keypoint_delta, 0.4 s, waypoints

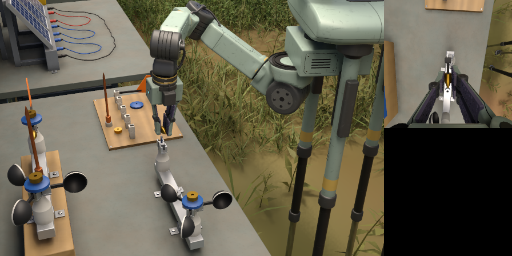R -84 671 1143, -8 99 10, 93 3 37, 14. Base. Camera 859, 0 51 86, 100 1 0

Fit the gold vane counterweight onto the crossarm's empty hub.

R507525466519501513494499500 B500500500
